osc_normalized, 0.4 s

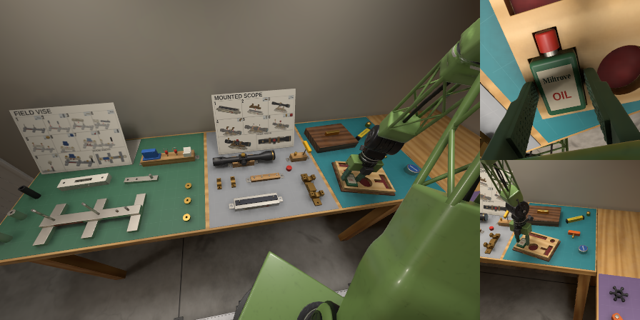R 645 34 32, 0 0 -100, 44 -90 0, 53. Base. Camera 7 235 680, 56 34 -76, 52 -86 0

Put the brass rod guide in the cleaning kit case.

[0.342, -0.025, 0.225, 0.000, -0.001, 0.007, 0.12, 0.000, 0.000, 0.000]
